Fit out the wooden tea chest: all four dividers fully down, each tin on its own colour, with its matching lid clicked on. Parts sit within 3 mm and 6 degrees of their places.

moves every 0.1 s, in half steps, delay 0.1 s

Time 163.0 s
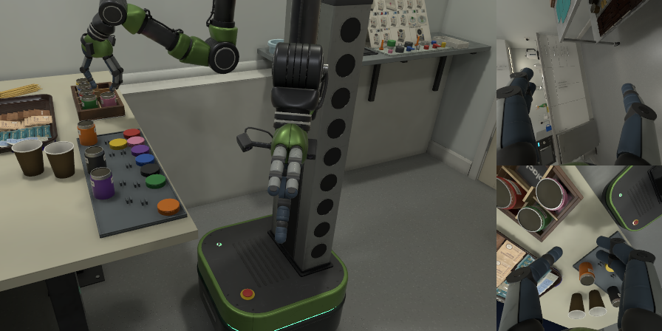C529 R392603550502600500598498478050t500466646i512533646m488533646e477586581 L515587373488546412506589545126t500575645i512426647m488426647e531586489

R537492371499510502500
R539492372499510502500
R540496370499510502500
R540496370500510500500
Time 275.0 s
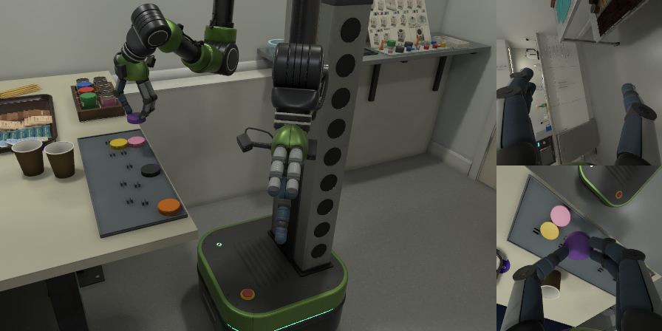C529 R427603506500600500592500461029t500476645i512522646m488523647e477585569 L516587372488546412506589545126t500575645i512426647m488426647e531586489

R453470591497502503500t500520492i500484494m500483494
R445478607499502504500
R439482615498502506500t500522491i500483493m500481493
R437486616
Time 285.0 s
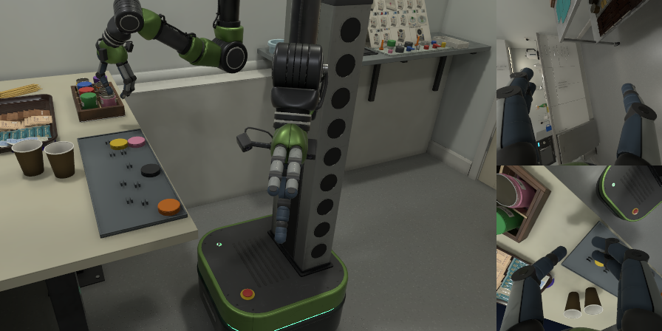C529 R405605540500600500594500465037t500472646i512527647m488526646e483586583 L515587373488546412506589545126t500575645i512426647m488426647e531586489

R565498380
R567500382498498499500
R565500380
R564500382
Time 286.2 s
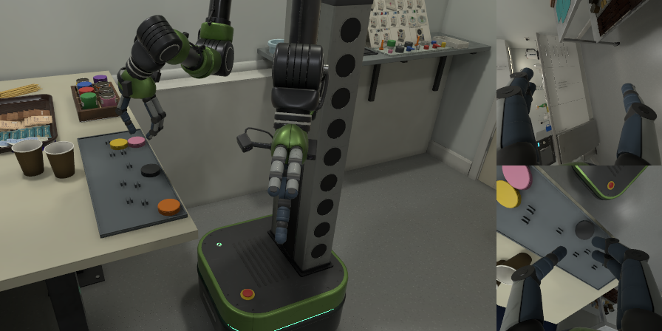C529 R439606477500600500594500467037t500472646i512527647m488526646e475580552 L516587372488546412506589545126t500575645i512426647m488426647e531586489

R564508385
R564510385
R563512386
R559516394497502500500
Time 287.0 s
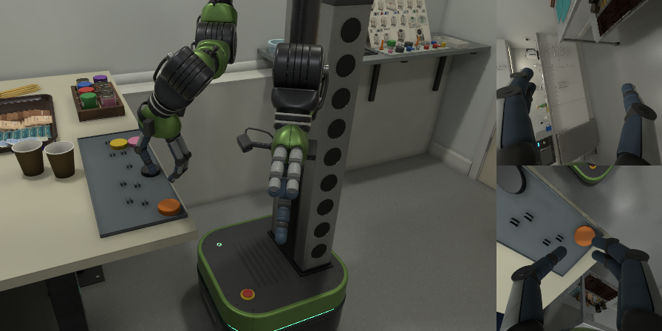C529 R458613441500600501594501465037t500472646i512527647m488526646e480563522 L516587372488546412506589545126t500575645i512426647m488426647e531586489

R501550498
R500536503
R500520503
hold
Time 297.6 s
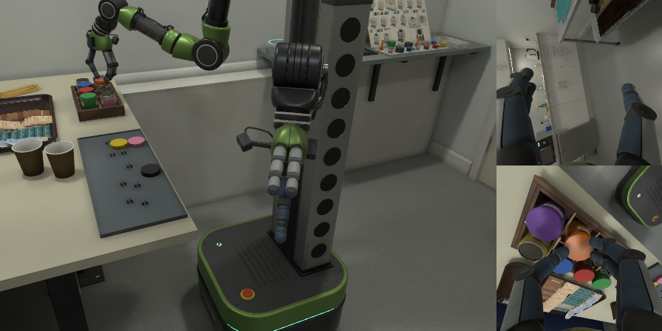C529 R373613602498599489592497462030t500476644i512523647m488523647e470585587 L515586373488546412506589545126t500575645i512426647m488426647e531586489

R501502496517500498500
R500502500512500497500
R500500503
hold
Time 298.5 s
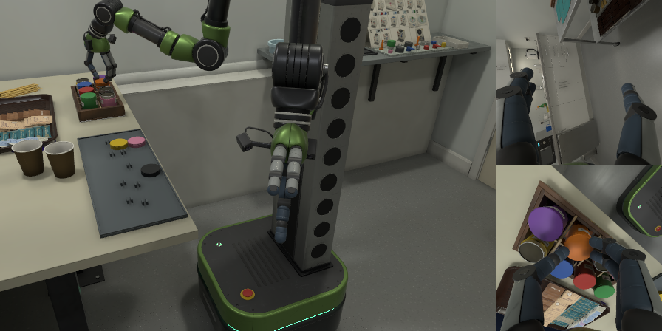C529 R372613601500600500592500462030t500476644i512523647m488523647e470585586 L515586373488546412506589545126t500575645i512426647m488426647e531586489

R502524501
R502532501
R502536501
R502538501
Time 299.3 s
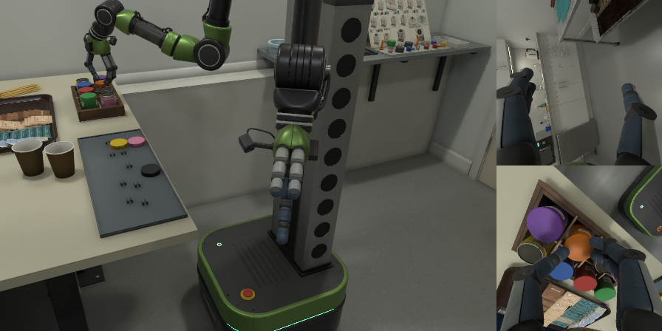C529 R372615602499600500592501462030t500477644i512523647m488524646e470585586 L516587372488546412506589545126t500575645i512426647m488426647e531586489

R503500500
hold
hold
hold
Ri500479492
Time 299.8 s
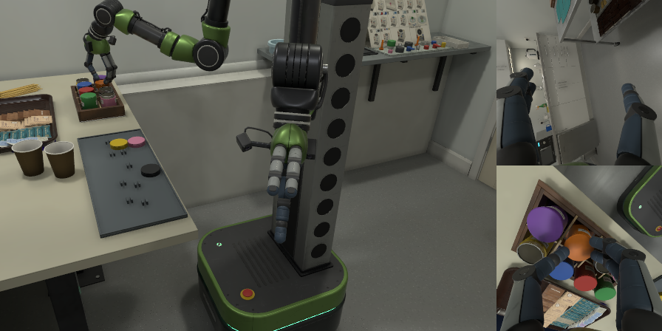C529 R372615601500600500592500462030t500477644i512523647m488524646e470585586 L515586373488546412506589545126t500575645i512426647m488426647e531586489

Rt500517494i500485494m500484495
R502500501t500505499i500495498m500495499
Rt500496501i500503499m500502500
Rt500495502i500504500m500503501
Rt500494501i500505500m500504500
R502500501t500495501i500502500m500503500
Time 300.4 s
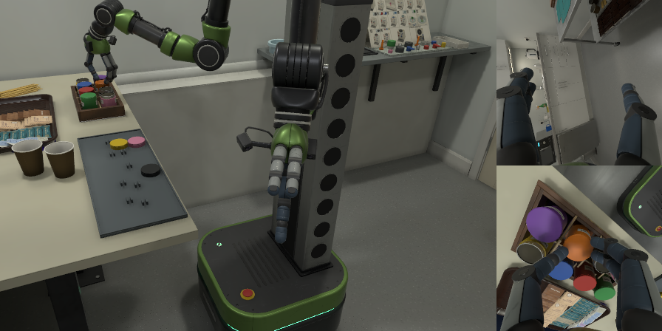C529 R372614601500600500592500462034t500474645i512526646m488526647e470585586 L515586373488546412506589545126t500575645i512426647m488426647e531586489

R502494501i500501500m500501500
R504484498t500498501
R511472483
R522464463t500501500
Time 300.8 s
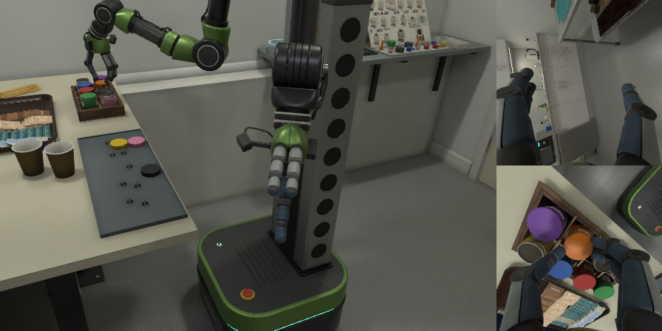C529 R373613601500600500592500462040t500470646i512527646m488527647e470585586 L515586373488546412506589545126t500575645i512426647m488426647e531586489

R537466435500498500500
R550472412
R561478395500496500500t500501500
R564482388498496499500
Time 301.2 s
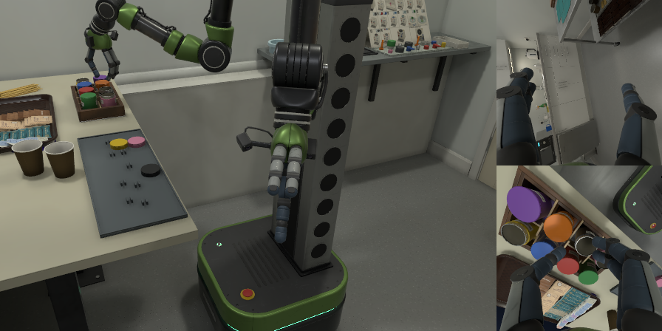C529 R379608590500600500593500463039t500471646i512527646m488527647e474586584 L515586373488546412506589545126t500575645i512426647m488426647e531586489

R568486383498496499500
R568490383498496499500
R569492381500496500500
R569494381498496499500
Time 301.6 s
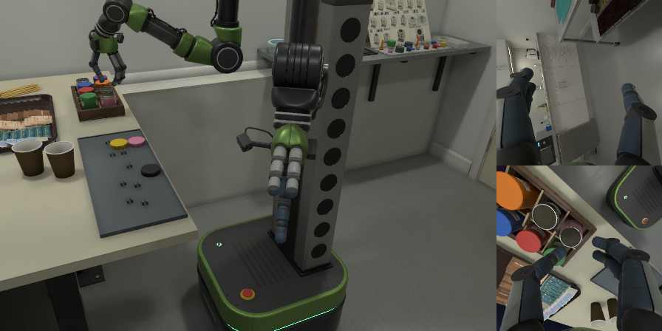C529 R390605569500600500594500465038t500472646i512527646m488527647e481586583 L515587373488546412506589545126t500575645i512426647m488426647e531586489

R569496381498496499500
R569498381498496499500
R568498383498496499500
R567498382498496499500
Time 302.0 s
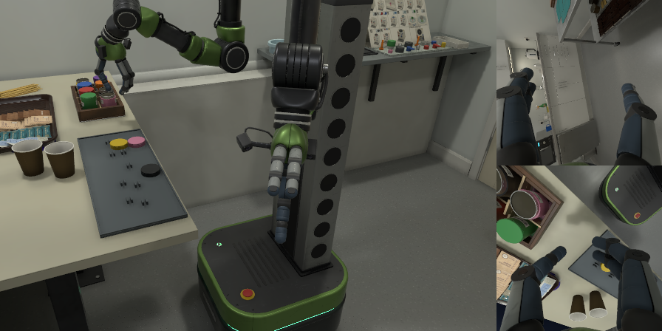C529 R402605548500600501594500467038t500472646i512527646m488527647e484586584 L515587373488546412506589545126t500575645i512426647m488426647e531586489

R568500380498496499500
R568502380498496499500
R569502381498496499500
R569502381498496499500
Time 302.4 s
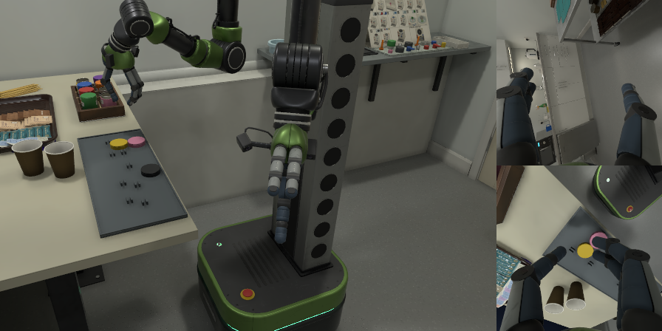C529 R414605527500600500595500469038t500472646i512527646m488527647e482586581 L515587373488546412506589545126t500575645i512426647m488426647e531586489

R569504381498496499500
R567506382498496499500
R567510382498496499500
R567512382498496499500
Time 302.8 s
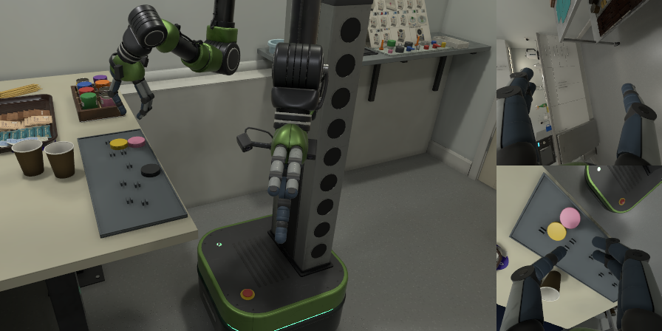C529 R425606506500600500596500471038t500472646i512527646m488527647e478585573 L515587373488546412506589545126t500575645i512426647m488426647e531586489

R566516386498496499500
R562518394498496499500
R554526410
R542536431498498499500
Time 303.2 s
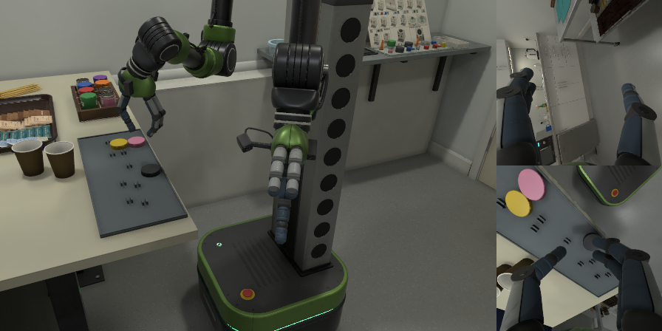C529 R436609486500600500596500474038t500472646i512527646m488527647e476583560 L516587372488546412506589545126t500575645i512426647m488426647e531586489

R527550460
R511558483
R503552500
R500538503
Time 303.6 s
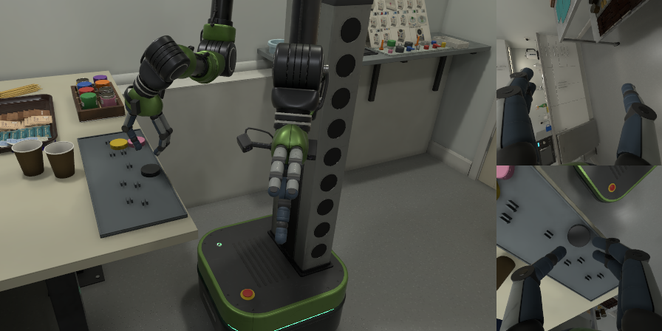C529 R440618478500600500597500474038t500472646i512527646m488527647e477582555 L516587372488546412506589545126t500575645i512426647m488426647e531586489

R500518503
hold
hold
hold
R500504503
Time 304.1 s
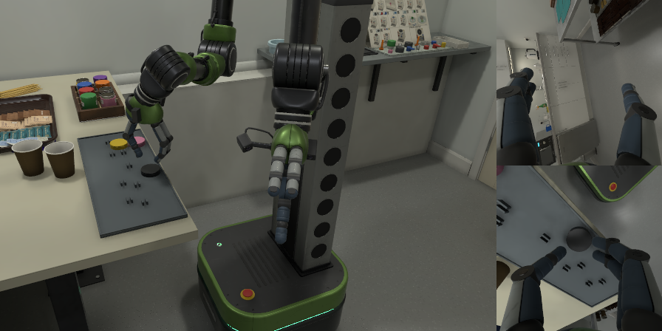C529 R440621479501600500597499474038t500472646i512527646m488527647e477582557 L516587372488546412506589545126t500575645i512426647m488426647e531586489

R502510501
R502520501
R502528501
R500530503
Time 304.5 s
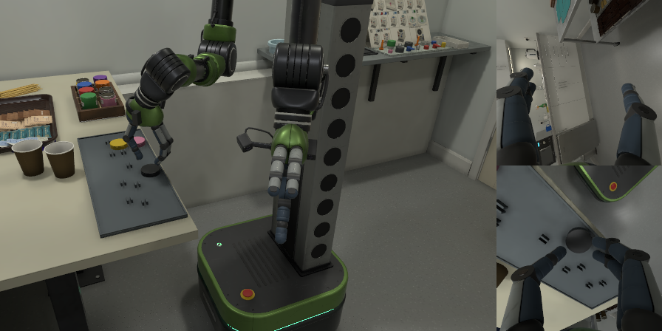C529 R440624478501600500597499474038t500472646i512527646m488527647e477582557 L516587372488546412506589545126t500575645i512426647m488426647e531586489

R500528503
R500520503
R500514503
hold
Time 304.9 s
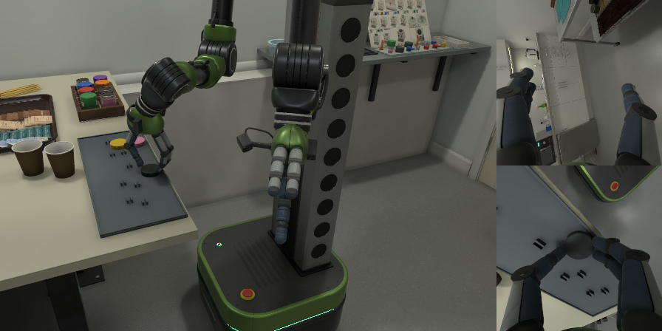C529 R440628478501600500597499474038t500472646i512527646m488527647e477582557 L516587372488546412506589545126t500575645i512426647m488426647e531586489

hold
hold
Rt500501500i500497500m500496500
R502498501i500496500m500495500
Ri500496500m500495500
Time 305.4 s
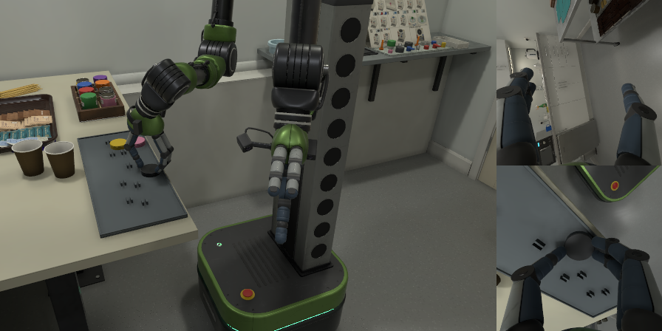C529 R440629478500600500597499474037t500472646i512526646m488526647e478582558 L516587372488546412506589545126t500575645i512426647m488426647e531586489

Ri500496501m500500499
Ri500496501m500501500
Rt500507498i500497499m500495499
Ri500497498
Rt500507498i500496498m500494499
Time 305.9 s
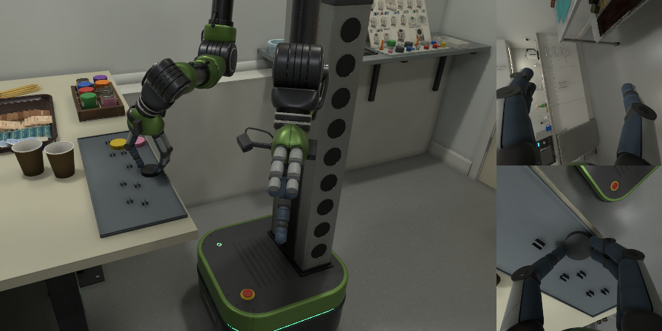C529 R441629478501600500597499474033t500473646i512523647m488524646e478582557 L516587372488546412506589545126t500575645i512426647m488426647e531586489

hold
Rt500506499i500495499m500495499
Rt500507498m500494498
Rt500508498i500494498m500493498
R500498503i500493498
Rt500510497m500492498
R500494503i500492498m500491498
R500488503t500511496i500491497m500490497
R502478501
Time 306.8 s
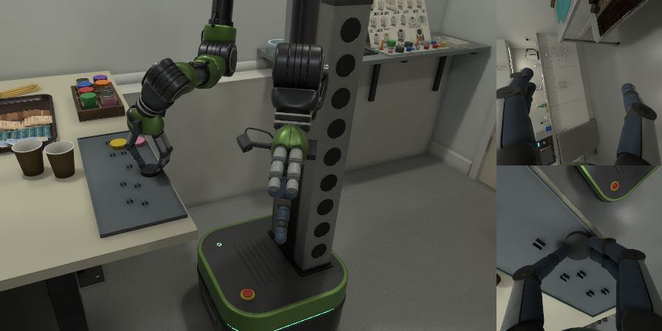C529 R440628478501600500597499474030t500475645i512522646m488522646e478582558 L516587372488546412506589545126t500575645i512426647m488426647e531586489

R500460500t500513496i500490497m500489497
R500442500
R500418503t500515495i500489496m500488496
R500402503
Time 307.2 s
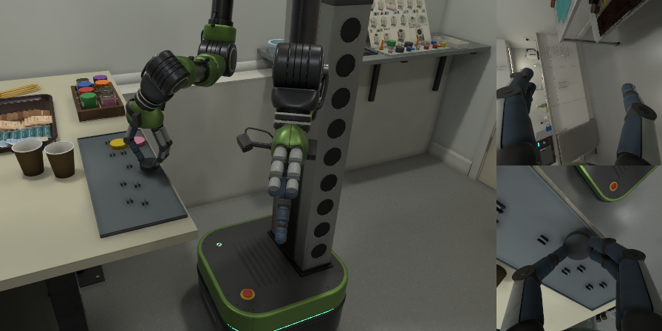C529 R440623478500600500597499474030t500476644i512522646m488522647e477582557 L516587372488546412506589545126t500575645i512426647m488426647e531586489

R500398503t500516494i500487495m500486495
R498406506
R487426526499500502500t500518494i500486496m500485495
R476446550
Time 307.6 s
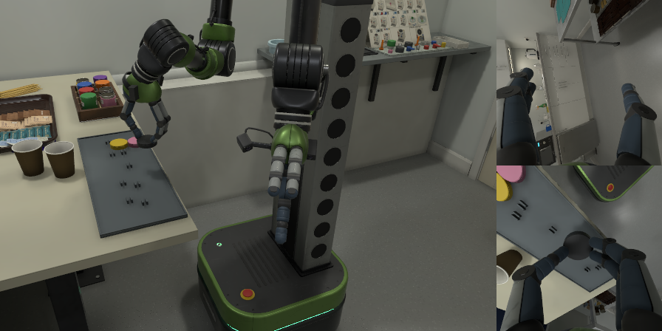C529 R440606479500600499597499474030t500476644i512523646m488522647e476581553 L516587372488546412506589545126t500575645i512426647m488426647e531586489

R459464580497500503500t500520493i500485495m500484494
R448474600497500503500t500520492i500484494m500483494
R441480612497500503500
R439484618497500503500t500522491i500483493m500482493
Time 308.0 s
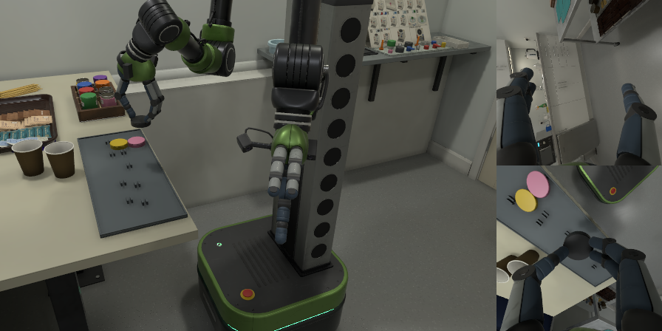C529 R434598490499600498597500474030t500476644i512523647m488522647e476583559 L516587372488546412506589545126t500575645i512426647m488426647e531586489

R438488619496500505500
R438492619496500505500t500523491i500481493m500480493
R438494619496500505500t500524490m500480492
R438494619496500505500
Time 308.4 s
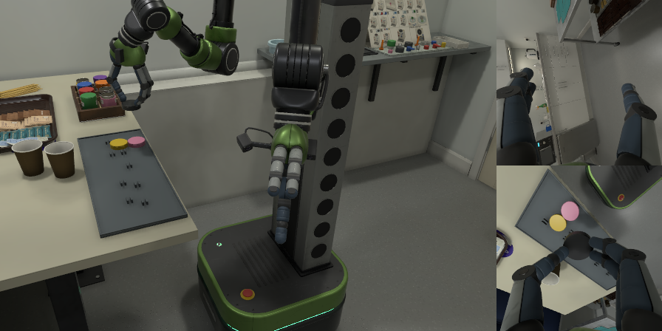C529 R423596510497600495597501475030t500476644i512523646m488522647e478585573 L516587372488546412506589545126t500575645i512426647m488426647e531586489

R438496619
R438496619498500506500
R438498619496500505500
R438500619496500505500
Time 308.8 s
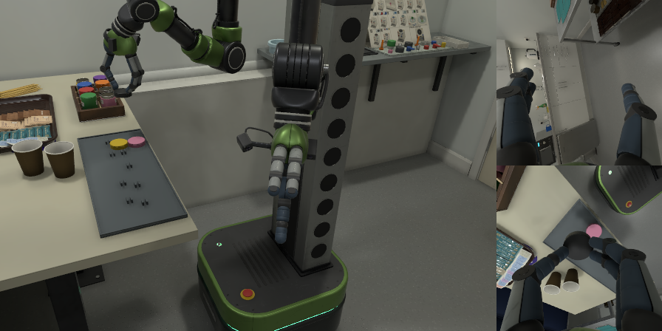C529 R412595531495600493597503475030t500476644i512523646m488522647e482586582 L516587373488546412506589545126t500575645i512426647m488426647e531586489

R438502619496500505500
R439504618
R439506618498500506500
R439508618496500505500
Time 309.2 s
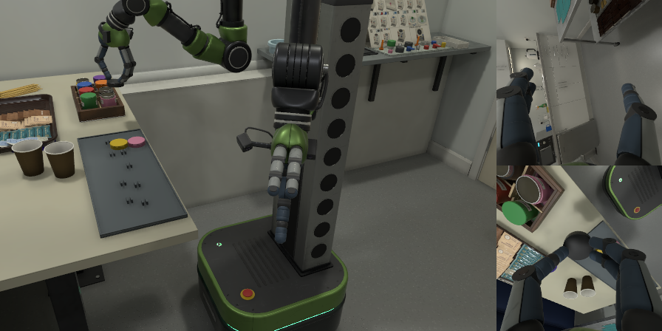C529 R401596551493599491597504475030t500476644i512523646m488522647e487586585 L515587373488546412506589545126t500575645i512426647m488426647e531586489

R438510619496500505500
R438512619496500505500
R440516613
R445520604499502504500
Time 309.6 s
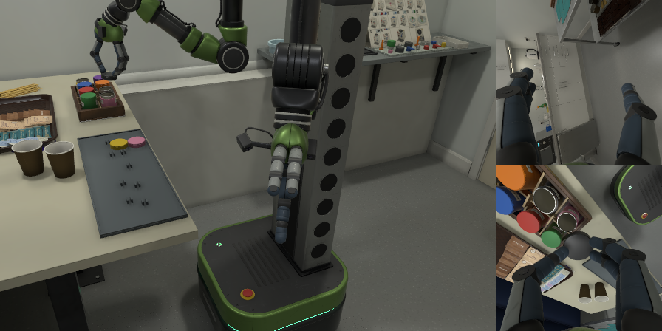C529 R390597572491599488597505475030t500476644i512523646m488522647e486586584 L515587373488546412506589545126t500575645i512426647m488426647e531586489

R456526583499502504500
R470532563
R484530536497500503500
R493524518
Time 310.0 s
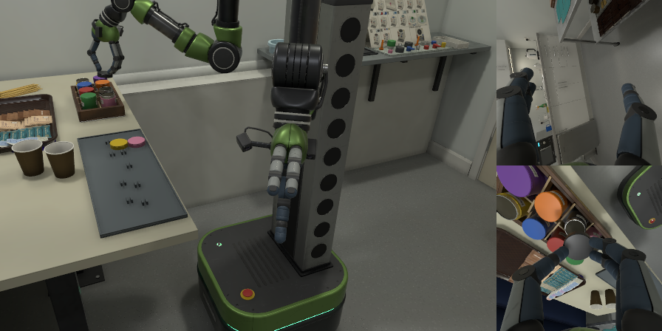C529 R382602587490599487596507474030t500476644i512523646m488522647e481586584 L515587373488546412506589545126t500575645i512426647m488426647e531586489

R499514504
R502508501502500501500
hold
hold
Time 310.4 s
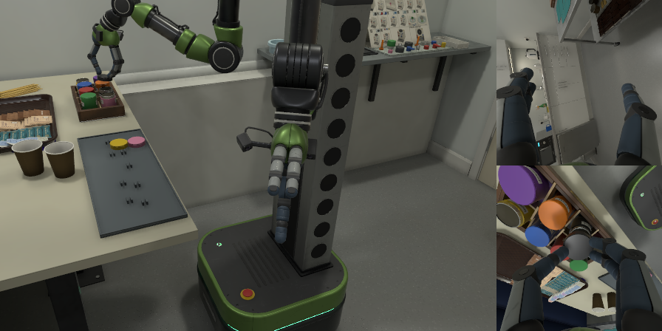C529 R380605589489598486596507474030t500476644i512523646m488522647e482586584 L515587373488546412506589545126t500575645i512426647m488426647e531586489

hold
R503504500
R503510500
R504520501
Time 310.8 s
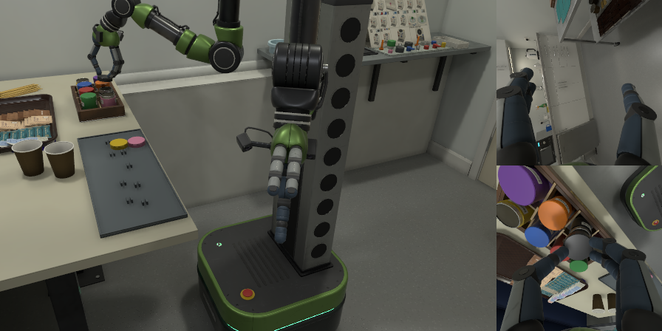C529 R381606589489598487596508474030t500476644i512523646m488522647e483586584 L515587373488546412506589545126t500575645i512426647m488426647e531586489

R504526501
R504528501
R503522500
R502514501
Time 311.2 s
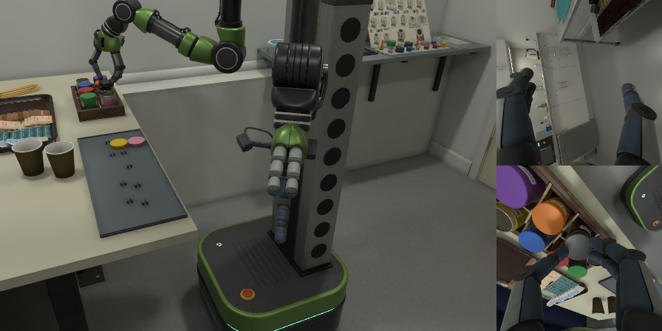C529 R381610589489598487596507474030t500476644i512523646m488522647e485586584 L515587373488546412506589545126t500575645i512426647m488426647e531586489

R502510501
R500506500
R498504499
R498500496
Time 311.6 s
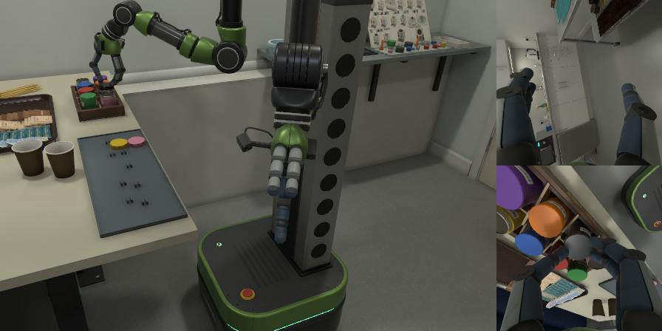C529 R381612589489598487596508474030t500476644i512523646m488522647e485586584 L515587373488546412506589545126t500575645i512426647m488426647e531586489

R498500496501500498500
R498502496505500497500
R498504496509500492500
R495504496514500488500
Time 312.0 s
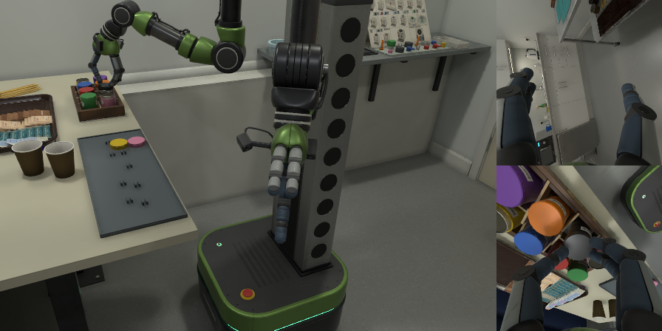C529 R380612588490599488596507474030t500476644i512523646m488523647e485586584 L515587373488546412506589545126t500575645i512426647m488426647e531586489

R497506495516500487500
R495506496516500487500
R497508497514500488500
hold
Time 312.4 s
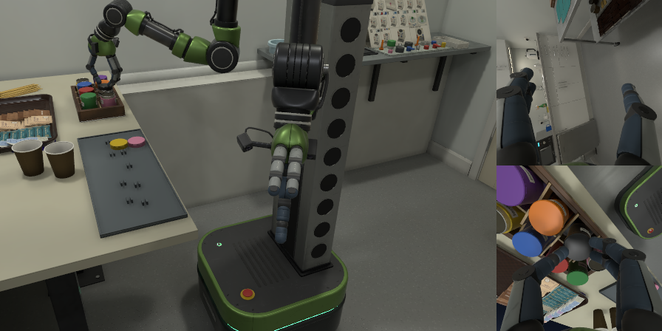C529 R380613588498600497597502475030t500476644i512523646m488523646e480586584 L516587373488546412506589545126t500575645i512426647m488426647e531586489

R499508504
hold
hold
hold
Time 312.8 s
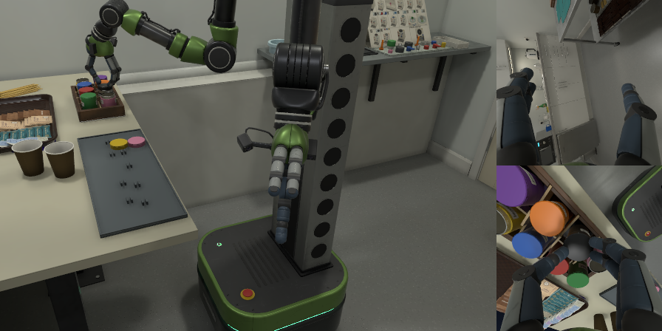C529 R379613588500600500597500475030t500476644i512523646m488523646e477586584 L516587373488546412506589545126t500575645i512426647m488426647e531586489

hold
hold
hold
R503498503
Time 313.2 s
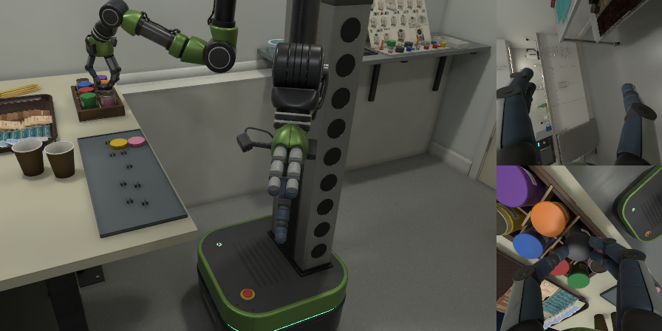C529 R379613588500600500597500475030t500476644i512523646m488523646e477586584 L516587373488546412506589545126t500575645i512426647m488426647e531586489

R503490503
R505480504493500505500
R509468505486500512500
R513464506479500517500
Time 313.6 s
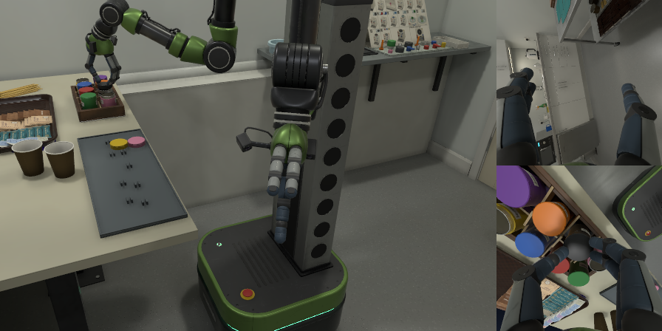C529 R379611588499600498597501475030t500476644i512523646m488523646e477586584 L515587373488546412506589545126t500575645i512426647m488426647e531586489

R515464507479500519500
R509474505484500513500
hold
R502496501
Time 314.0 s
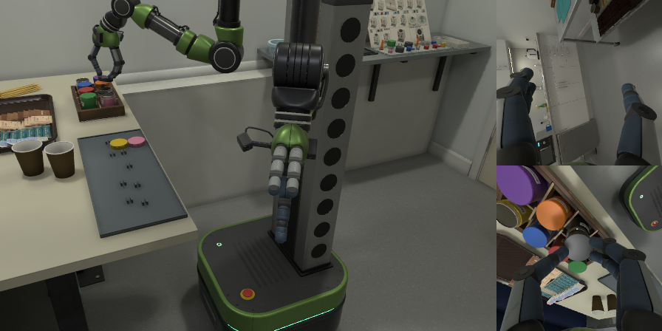C529 R381606589489599487596507474030t500476644i512523646m488523646e483586584 L516586373488546412506589545126t500575645i512426647m488426647e531586489

hold
hold
hold
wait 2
R500504500
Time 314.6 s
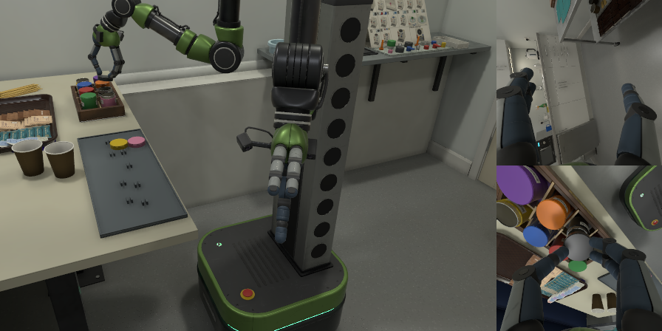C529 R381605589489598487596507474030t500476644i512523646m488523646e483586584 L515586373488546412506589545126t500575645i512426647m488426647e531586489

R497510500
R499520502
R499526502
R500526503
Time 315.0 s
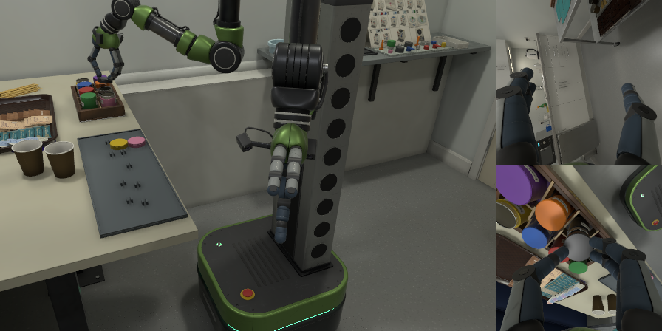C529 R380608589489598487596507474030t500476644i512523646m488523646e483586584 L515587373488546412506589545126t500575645i512426647m488426647e531586489

R502522501
R502514501
R502510501
R500506500
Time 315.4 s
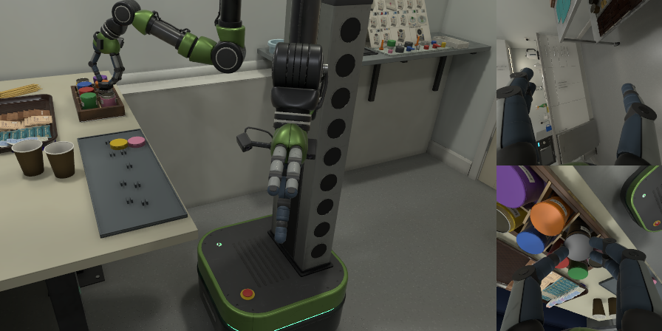C529 R380612589489598487596507474030t500476644i512523646m488523646e484586584 L515587373488546412506589545126t500575645i512426647m488426647e531586489

R498504499
R498500496
R498500496
R498500496505500497500
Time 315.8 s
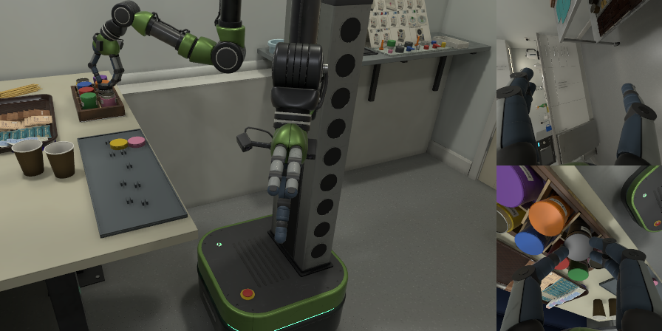C529 R380612588489598487596507474030t500476644i512523646m488523646e484586584 L515587373488546412506589545126t500575645i512426647m488426647e531586489

R498504496511500493500
R497504495514500488500
R498504496516500487500
R497502497516500487500
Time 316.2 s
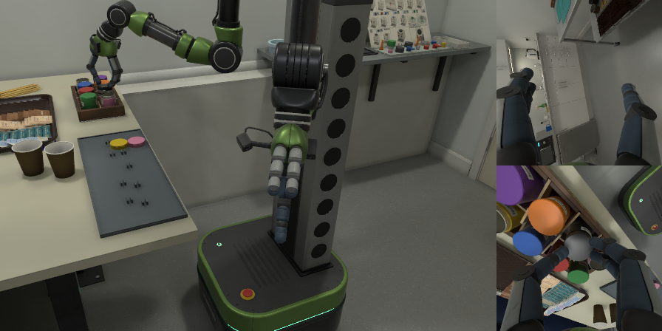C529 R379613588494600493597504475030t500476644i512523646m488523646e482586584 L515587373488546412506589545126t500575645i512426647m488426647e531586489

R498500499513500490500
R500500500509500492500
R503500503
hold
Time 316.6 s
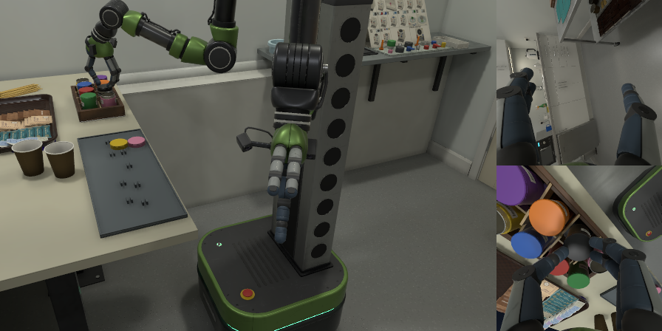C529 R379614587500600500597500475030t500476644i512523646m488523646e478586584 L515587373488546412506589545126t500575645i512426647m488426647e531586489

hold
hold
hold
R500508503
R502516501
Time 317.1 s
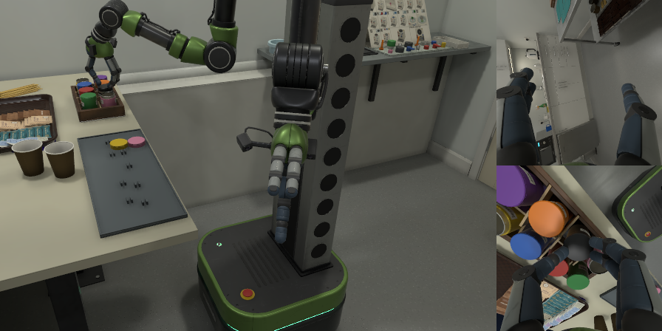C529 R379614588500600500597500475030t500476644i512523646m488523646e478586584 L515587373488546412506589545126t500575645i512426647m488426647e531586489

R502522501
R502524501
R502532501
R503538503
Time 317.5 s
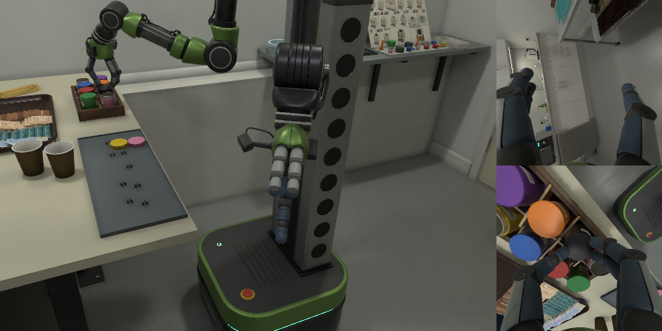C529 R379615588499600500597501475030t500476644i512523646m488523646e478586584 L516587372488546412506589545126t500575645i512426647m488426647e531586489

hold
R503536503
R503526503
R502514501
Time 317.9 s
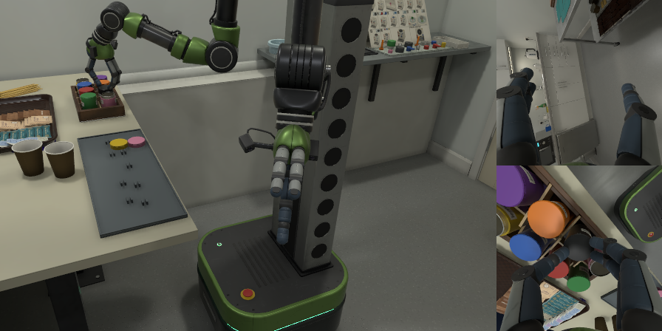C529 R379615588498600500597502475030t500477643i512523646m488524646e478586584 L516587372488546412506589545126t500575645i512426647m488426647e531586489

R502506501
R503502500
R504500501
hold
